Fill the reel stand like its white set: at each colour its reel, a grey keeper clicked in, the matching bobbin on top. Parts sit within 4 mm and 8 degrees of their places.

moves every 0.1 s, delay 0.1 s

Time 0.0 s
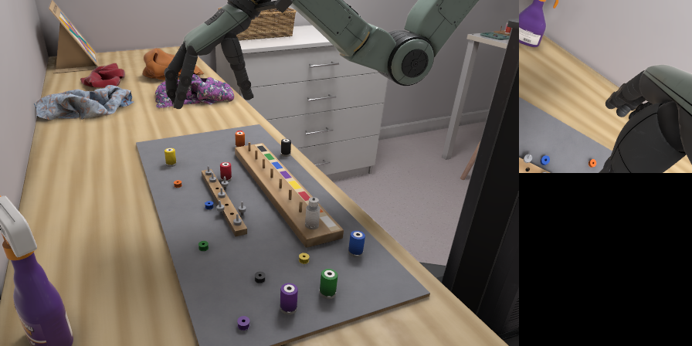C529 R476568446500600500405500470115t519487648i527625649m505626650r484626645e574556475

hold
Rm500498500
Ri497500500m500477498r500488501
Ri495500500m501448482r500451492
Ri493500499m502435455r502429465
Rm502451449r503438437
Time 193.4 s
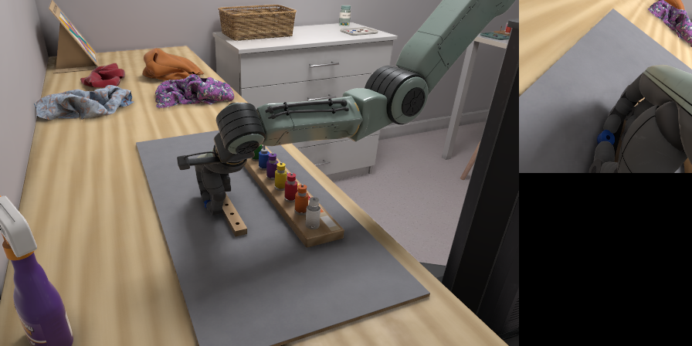C529 R472628440495600499464499593003t522540627i524572629m508552583r487549574e566570453

R501491500500493500500i501495499m500500496r500501497
R502486502500486500500t501505499m500500496r500501497
R504482506500483500500i501495498m500501497r500501497
R506480509500482500500
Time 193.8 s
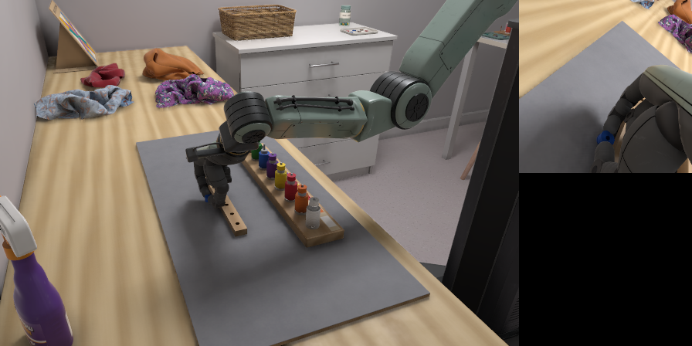C529 R473622441495600498449500586003t522540628i524572630m508552577r487550570e571575457

R510480512500482500500i501494497m500502499r500501498
R513481515500482500500
R514484518500483500500
R515486519500483500500t500506498m500500499r499501499
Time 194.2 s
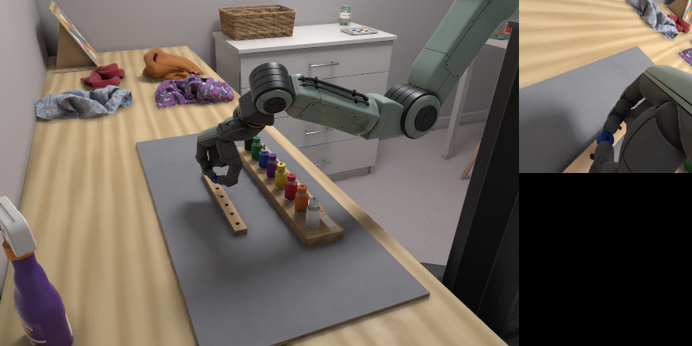C529 R477614447496600497429499571004t523540628i524571630m508554576r487551568e578581463

R516489520500483500500
R516490521500483500500
R516490521500482500500
R517490520500482500500
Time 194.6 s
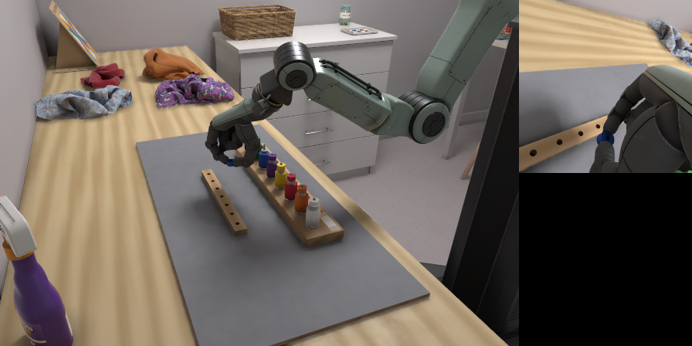C529 R484609455496600496413499550003t522540628i524572630m508554575r486552567e588588471

R517491520500483499500
R516491520500483499500
R516491521500483500500
R517492521500483500500
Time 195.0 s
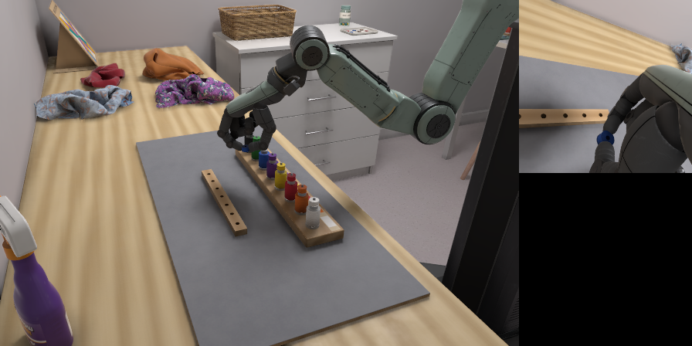C529 R492605464498600495403499525003t522540628i524572630m508554575r486552567e595592478

R517494520500482500500
R515497518500482500500
R512503515500483499500
R508507510500483499500
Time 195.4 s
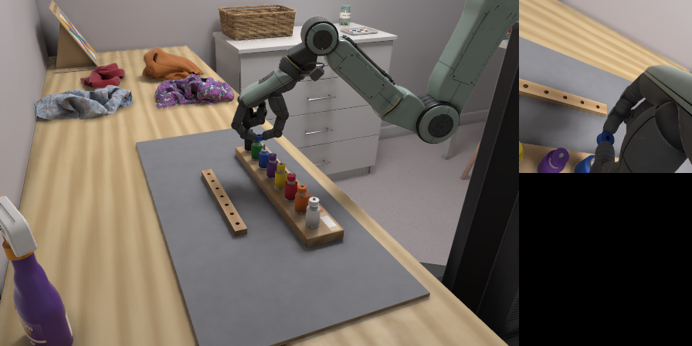C529 R499603472499600495400498498003t522540628i524572630m508554575r486552567e601594484

R504508505500483499500
R501506502500484500500
R500503501500490500500
hold
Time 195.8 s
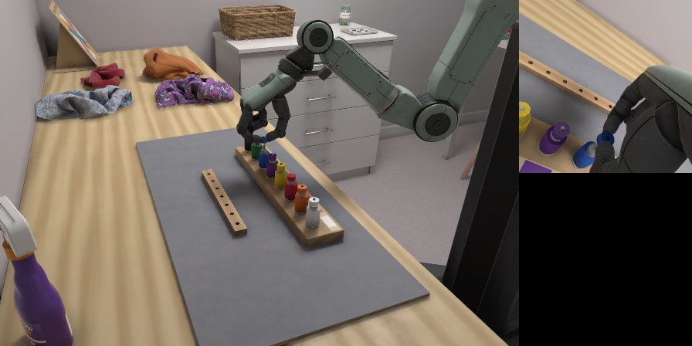C529 R501606475500600495404499473003t522540628i524572630m508554575r486552567e601594487

hold
hold
R501502500
R501504501
R501505501
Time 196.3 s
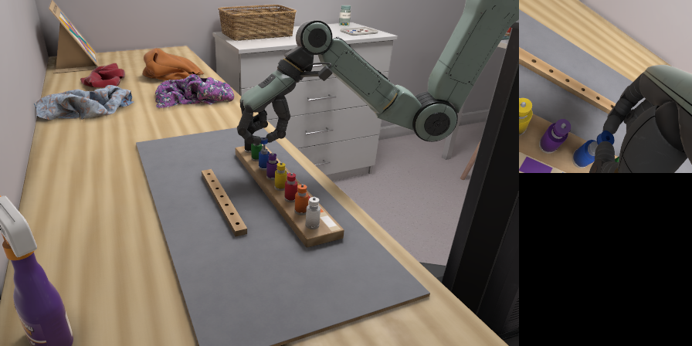C529 R501606475501600495404499473003t522540628i524572630m508554575r486552567e601594487

R501504500
R500504500
R500504500
R500505500
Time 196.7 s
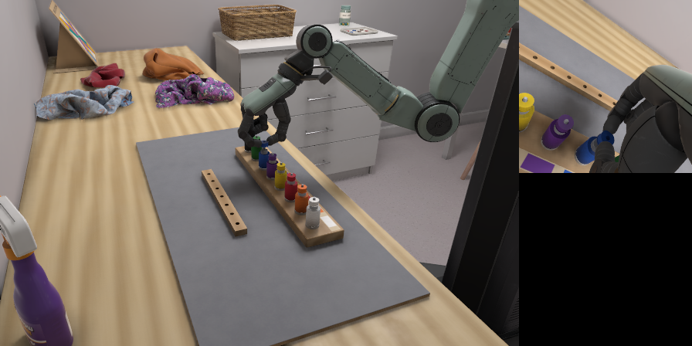C529 R501609475501600495404499473003t522540628i524572630m508554575r486552567e603595487

R500505500t501504499i501495498
R500504500t500501499i500498499
R500504500t500499500i500501500
hold
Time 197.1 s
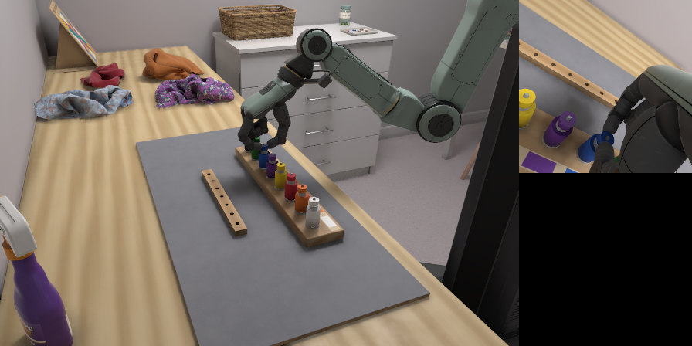C529 R501610475501600495404499473004t522539628i524572630m508554575r486552567e603595487

Rt500499500i500501500
Ri500501500
Rt500497500i499503500
Rt500495500i499506500m500499504r500499503
Ri499505500m500499507r500499506
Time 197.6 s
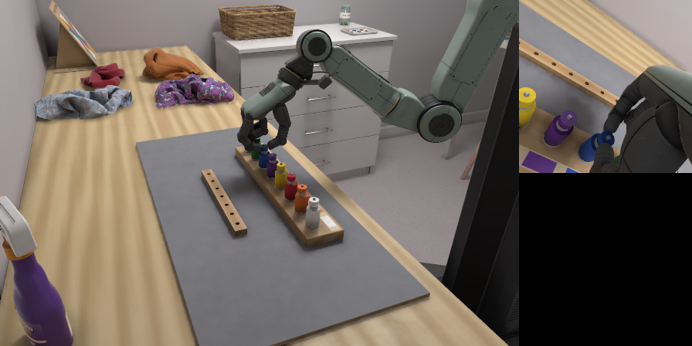C529 R501611475501600495404499473008t522537628i524575630m508554575r486552567e604595487

R500499500t500499500i500501500r501499506
R500493500t501498500i500503500m500500507r501499507
R500484500t500494500i499506500m500500507r500499506
R503470500t500491501i499510500m500500506r500498505
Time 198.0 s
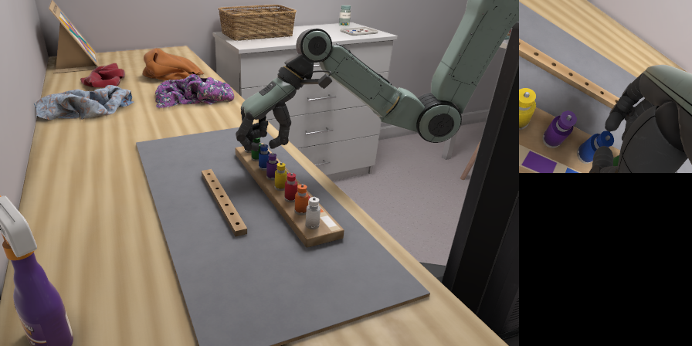C529 R501609475501600495404499473013t522534628i523579630m508553584r487550575e602595487

R508457501t499489502i498510502r500499503
R515455502t496489508i498510507m500500502
R521459503t496489513i498507511r500500501
R525470503t498489516i498510515
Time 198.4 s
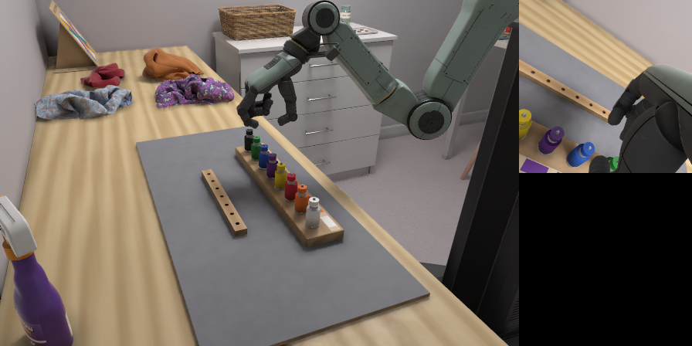C529 R506591475500600495404499473033t520521633i521592635m508553589r487549579e596593488

R524480503
R519489502t501497506
R512495502t501499501
R506499501
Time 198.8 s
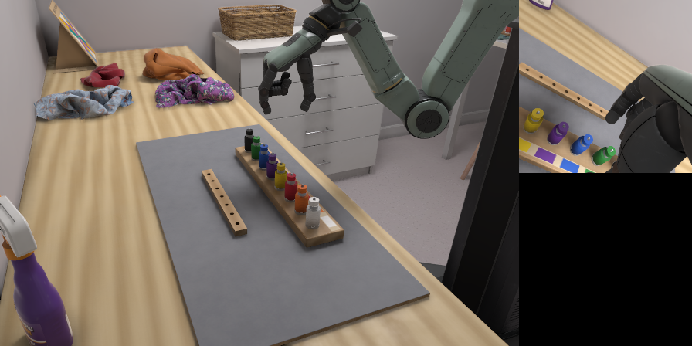C529 R514584476500600495404498473046t519511647i519601648m508553590r486548580e597593489

R502500500
hold
hold
hold
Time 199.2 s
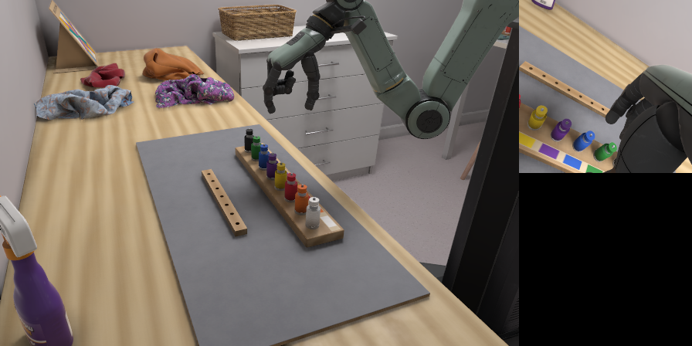C529 R516583477501600495404499473046t520511647i519600648m508553590r486548580e597593489

hold
hold
hold
hold
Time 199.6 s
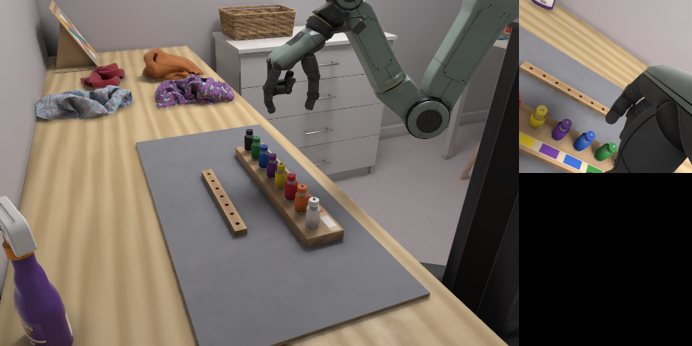C529 R516583477501600495404499473046t520511647i519600648m508553590r486548580e597593489

hold
hold
hold
hold
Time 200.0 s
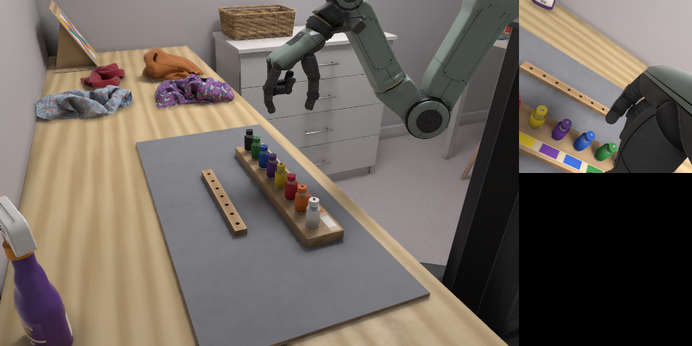C529 R516583477501600495404499473046t520511647i519600648m508553590r486548580e597593489

done
